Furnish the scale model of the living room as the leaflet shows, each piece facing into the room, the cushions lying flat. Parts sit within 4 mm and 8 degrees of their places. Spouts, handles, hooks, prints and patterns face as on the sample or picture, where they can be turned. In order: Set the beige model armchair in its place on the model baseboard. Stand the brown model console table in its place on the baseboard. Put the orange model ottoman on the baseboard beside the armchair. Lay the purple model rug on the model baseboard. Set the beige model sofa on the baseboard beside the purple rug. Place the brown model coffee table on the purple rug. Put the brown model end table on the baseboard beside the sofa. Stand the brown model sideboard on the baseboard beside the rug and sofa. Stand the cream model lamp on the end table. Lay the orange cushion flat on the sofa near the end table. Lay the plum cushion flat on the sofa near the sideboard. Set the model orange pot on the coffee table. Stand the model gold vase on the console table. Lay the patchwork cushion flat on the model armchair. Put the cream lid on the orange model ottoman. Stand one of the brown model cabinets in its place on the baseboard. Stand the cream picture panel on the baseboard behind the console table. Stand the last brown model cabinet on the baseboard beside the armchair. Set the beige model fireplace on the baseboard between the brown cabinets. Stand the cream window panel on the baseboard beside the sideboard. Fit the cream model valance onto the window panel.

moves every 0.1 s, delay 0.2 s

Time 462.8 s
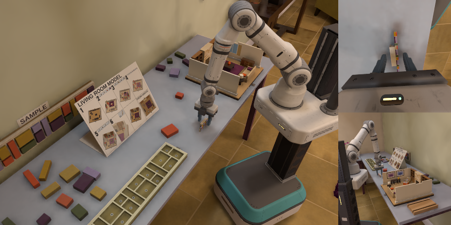C542 R548775532500600500583500445045e572626532

hold
R501499500500500500472
hold
hold
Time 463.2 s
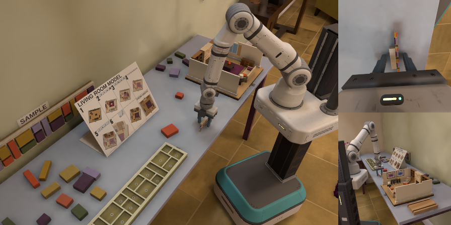C542 R548777532500600500583500445045e570628532

hold
hold
hold
hold
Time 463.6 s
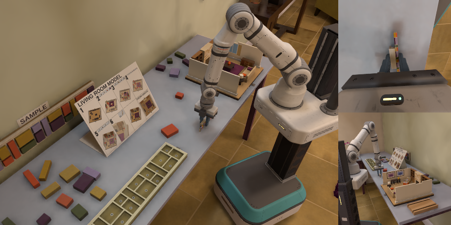C542 R549777532500600500583500445019e570628532

hold
R500487500
R500473501
R501456504
R503446509500501500500
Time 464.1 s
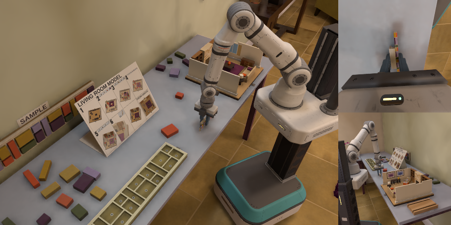C542 R548772532500600500583500445019e574624532

R506441517500504500500
R510443526500509500500
R514450537500512500500
R517460546500514500500
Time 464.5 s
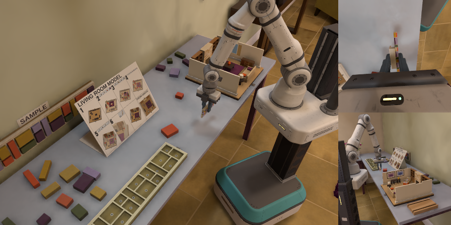C542 R551749538500600500580501440019e594608536

R520472554500515499500
R522483559500516499500
R522492561500516499500
R523496562501517500500
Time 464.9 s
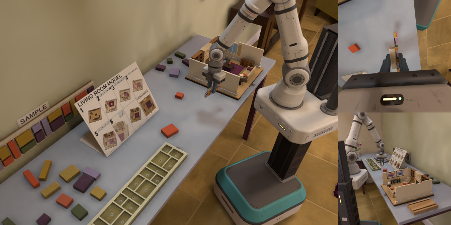C542 R558737556500600500568500427019e606601542

R523498563501518500500
R523499563501519500500
R523500563500520499500
R523499563501520499500
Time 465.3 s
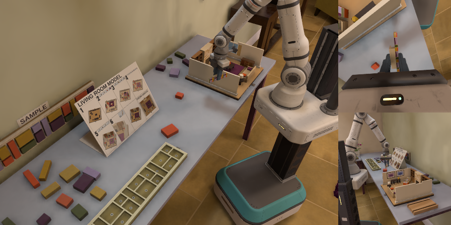C542 R567734581499600500548500412019e613600552

R523499563501520499500
R523499563501520500500
R523500563501521500500
R523500563501521500500
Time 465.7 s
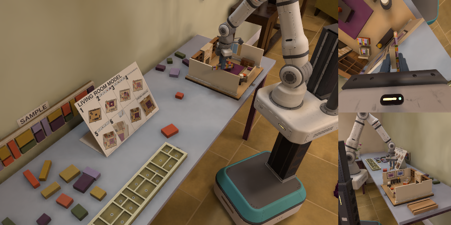C542 R577734607500600499522499402019e616602564

R523499563500520499500
R523499564500519499500
R523500564501519500500
R523500563501519500500
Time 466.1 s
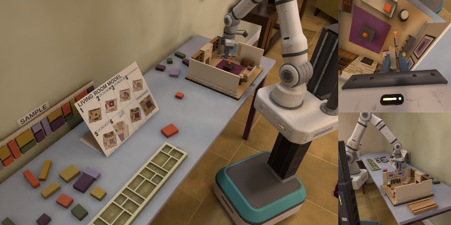C542 R587733635500600499490499401019e620608580

R523499563501518500500
R523500563500517499500
R523500562501516499500
R523501562501515500500
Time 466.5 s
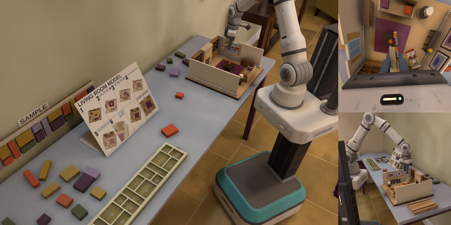C542 R597732661500600499465499406019e624616594

R522503559501513500500
R520506554500511500500
R514510540500508500500
R509511526501505500500
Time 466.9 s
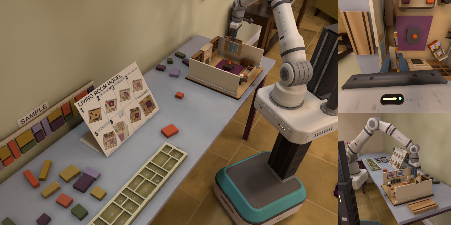C542 R606733685500600499448499415019e627628608

R504508512
R501503504501501500500
hold
hold
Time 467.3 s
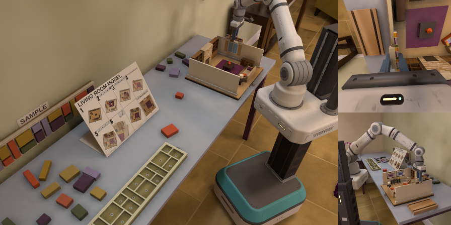C542 R608736692500600500443500418019e628634613

R500501500
R500503500
R500504499
R499505499
R499506500
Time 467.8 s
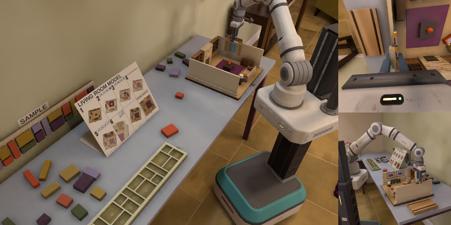C542 R608737692500600500443500418019e628634613

R500506500
R500506500
R500506499
R500506500
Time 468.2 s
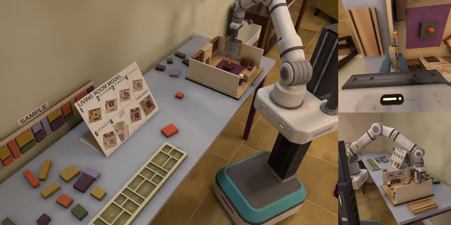C542 R608739692500600500443500418019e628635613

R500506500
R500506500
R500506500
R500505501
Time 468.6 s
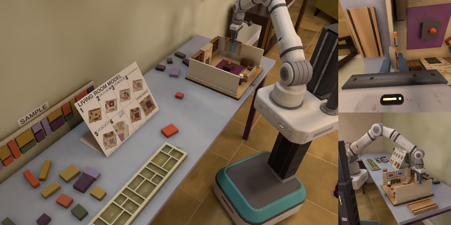C542 R608742692500600500443500418019e628637614

R501505501
hold
hold
R500501500
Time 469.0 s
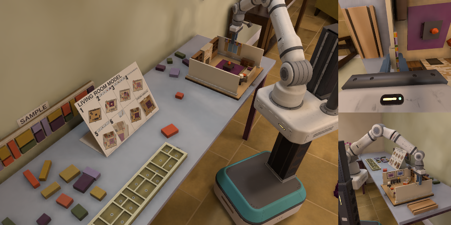C542 R609744692500600500443500418019e628638615

hold
R500501500500500500513
hold
hold
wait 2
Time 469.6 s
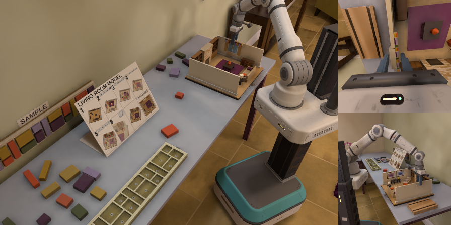C542 R609745692500600500443500418032e627638615

hold
R500489499
R500477497500500500540
R502464491500500500540
R504456483500500500540
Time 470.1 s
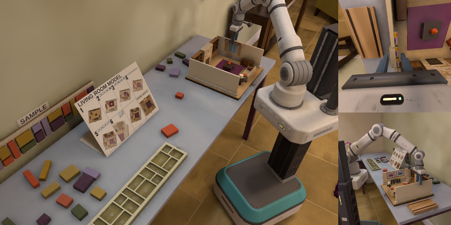C542 R609742692500600500443500418032e628637615

R506451475500500500540
R507451469500500500538
R508452466
R508454464
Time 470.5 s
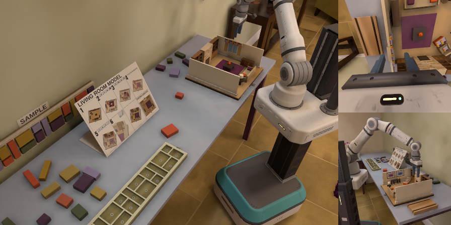C542 R610724684500600500443500418056e630625606

R508458464
R508464466
R506478473499500499500
R504490481
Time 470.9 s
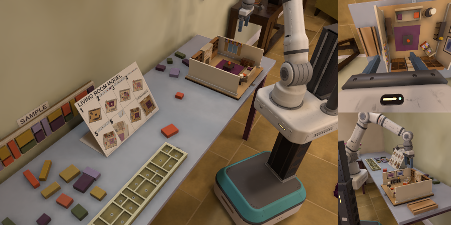C542 R614706670500600501443500418080e634611589

R502498491
hold
hold
hold
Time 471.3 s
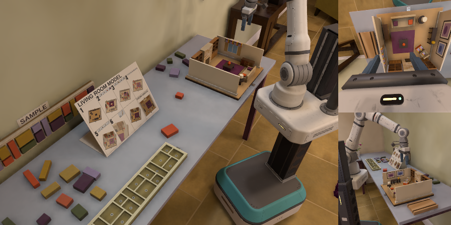C542 R615702663500600500443500418080e635605581

hold
hold
hold
hold
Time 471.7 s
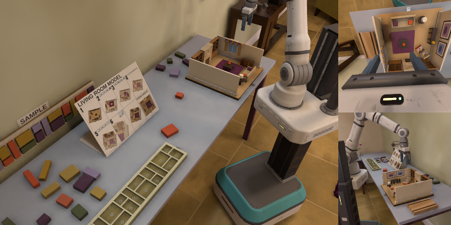C542 R615702663500600500443500418080e635605581

hold
hold
hold
hold
